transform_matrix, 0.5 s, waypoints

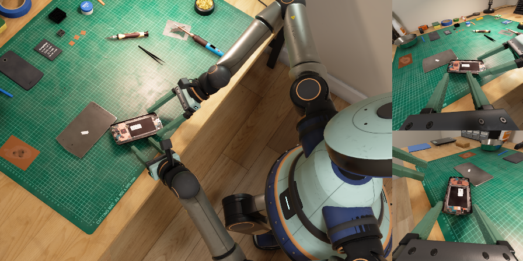R 434 -332 783, 79 22 -57, 18 -98 -13, 74. L 487 -230 843, 33 -77 -54, -93 -37 -4, 42. Camera 595 409 2222, -17 -43 -89, -98 19 9
right matrix: 0.581 0.178 0.794 0.434 0.000 -0.976 0.218 -0.332 0.814 -0.127 -0.567 0.783; gripper: 0.074
left matrix: 0.171 -0.928 0.330 0.487 -0.517 -0.370 -0.772 -0.230 0.839 -0.039 -0.543 0.843; gripper: 0.042

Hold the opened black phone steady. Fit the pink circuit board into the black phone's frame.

right matrix: 0.538 -0.143 0.831 0.470 -0.185 -0.982 -0.050 -0.376 0.822 -0.127 -0.555 0.783; gripper: 0.064
left matrix: 0.171 -0.929 0.328 0.469 -0.516 -0.368 -0.773 -0.188 0.839 -0.037 -0.543 0.867; gripper: 0.046
